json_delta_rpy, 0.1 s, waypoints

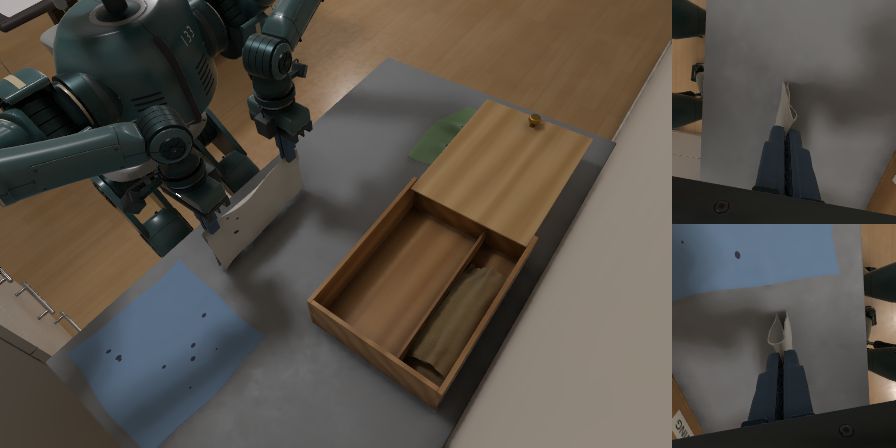R 352 -156 134, 0 1 -100, -100 -2 0, 3. L 350 49 135, 0 0 -100, 100 -2 0, 3. Base. Camera 833 -355 739, -40 43 -80, 79 62 -6

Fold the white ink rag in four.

{"right": {"position": {"x": 17.3, "y": -0.1, "z": -10.5}, "rotation": {"roll": -0.1, "pitch": -0.2, "yaw": -1.0}, "grip": 0.05}, "left": {"position": {"x": 16.4, "y": 1.2, "z": -11.6}, "rotation": {"roll": 0.0, "pitch": 0.0, "yaw": 0.2}, "grip": 0.05}, "base": {"forward": 0.2, "left": 0.1, "turn_left": 0.0}}
